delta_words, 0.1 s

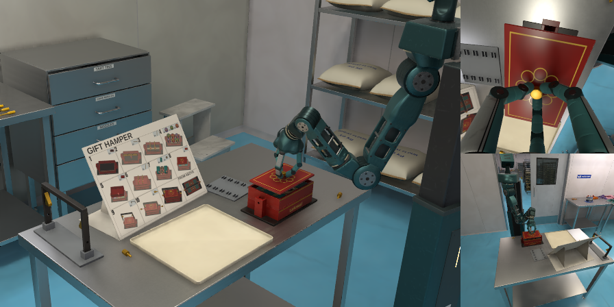R 210 808 1720, -8 99 9, 46 11 -88, 15, tips 0 -16 152, 12 7 151, -15 9 152. Base. Camera 936, 2 40 92, 100 -4 0

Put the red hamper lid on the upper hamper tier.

R down 2 tipnear 1 close 14t499521489i476489485m526482480 B500500500
